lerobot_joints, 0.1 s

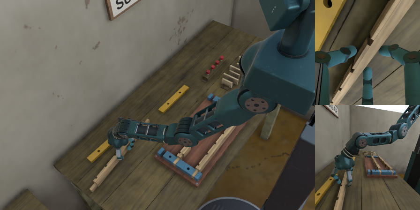R joints -21 30 52 -15 -43 -157, 575 172 35, 1 0 -100, -99 -10 0, 47, tips 0 -32 153, 28 16 152, -28 16 152. Torso joints 842. Base. Camera -101 593 1260, 45 -46 -77, -77 -63 -7
{"j1.pos": -21.3, "j2.pos": 30.0, "j3.pos": 51.7, "j4.pos": -14.7, "j5.pos": -43.4, "j6.pos": -157.5, "grip.pos": 32, "thumb_x.pos": 0.0, "thumb_y.pos": -31.8, "thumb_z.pos": 152.7, "index_x.pos": 28.0, "index_y.pos": 16.2, "index_z.pos": 152.4, "middle_x.pos": -27.6, "middle_y.pos": 15.9, "middle_z.pos": 152.4, "t1.pos": 841.9, "forward.pos": 0.0, "left.pos": 0.0, "turn_left.pos": 0.0}

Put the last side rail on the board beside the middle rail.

{"j1.pos": -21.3, "j2.pos": 30.1, "j3.pos": 51.0, "j4.pos": -14.9, "j5.pos": -42.8, "j6.pos": -157.2, "grip.pos": 32, "thumb_x.pos": 0.0, "thumb_y.pos": -32.1, "thumb_z.pos": 152.7, "index_x.pos": 28.0, "index_y.pos": 16.4, "index_z.pos": 152.3, "middle_x.pos": -28.0, "middle_y.pos": 16.1, "middle_z.pos": 151.9, "t1.pos": 841.9, "forward.pos": 0.0, "left.pos": 0.0, "turn_left.pos": 0.0}
